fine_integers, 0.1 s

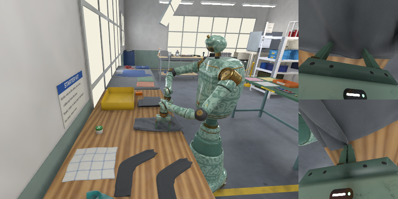R 405 -135 857, 8 1 -100, 100 -3 8, 2. L 465 105 816, 0 0 -100, -99 15 0, 90. Base. Camera 684 1250 1518, -8 -93 -36, -100 8 2
40464,-13549,85697,22238,21498,1004,212,46484,10531,81646,20529,-23759,62,9037,0,0,0

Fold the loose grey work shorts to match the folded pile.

39296,-13436,86587,22023,21177,1562,0,46453,10598,81318,20541,-23762,47,9037,0,-2,0
